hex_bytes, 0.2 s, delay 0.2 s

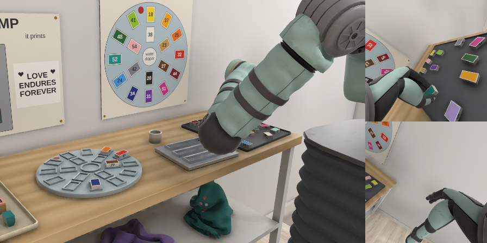R 436 90 1300, 0 100 0, -55 0 84, 81, tips 13 -10 103, 18 89 104, 3 90 105. L 146 354 1092, -2 100 4, 34 4 -94, 14, tips 12 -26 104, 17 -52 105, 3 -53 105. Base. Camera 1199, 2 31 95, 100 -5 0

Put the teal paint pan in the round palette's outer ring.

80080080080080080000080080080080080080080080080069988C7C98037FD7A4FFF800800800800800800800800800800800800
